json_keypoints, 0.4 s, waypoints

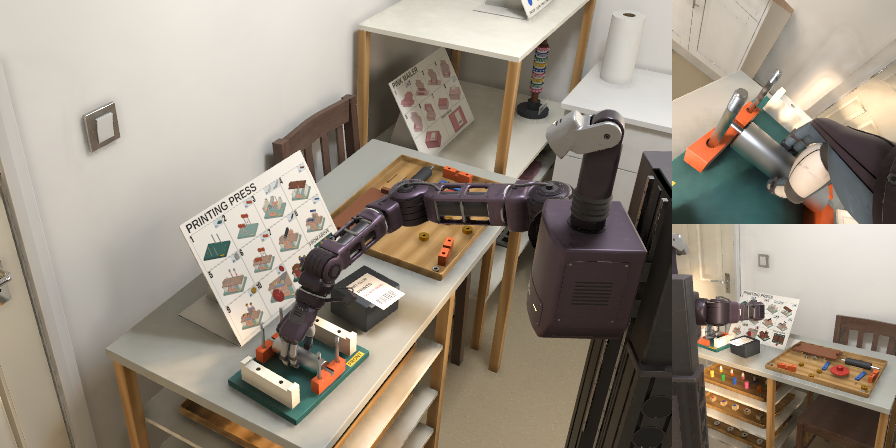R 579 -16 38, -1 1 -100, 58 81 0, 28, tips 11 19 104, 19 59 105, 4 59 105, -9 36 47, -18 35 43. Base. Camera 459 1166 1153, 3 -84 -55, -100 -4 0
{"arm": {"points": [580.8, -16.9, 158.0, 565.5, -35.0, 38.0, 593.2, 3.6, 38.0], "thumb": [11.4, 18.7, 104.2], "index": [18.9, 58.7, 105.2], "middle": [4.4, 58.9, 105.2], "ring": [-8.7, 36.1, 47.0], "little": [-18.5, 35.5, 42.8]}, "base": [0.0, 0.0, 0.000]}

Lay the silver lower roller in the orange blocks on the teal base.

{"arm": {"points": [580.8, -17.2, 158.4, 563.5, -38.2, 38.3, 595.3, 6.2, 38.4], "thumb": [11.6, 13.6, 104.4], "index": [18.4, 63.2, 105.4], "middle": [4.4, 63.4, 105.6], "ring": [-9.0, 35.4, 46.6], "little": [-18.0, 35.1, 42.8]}}
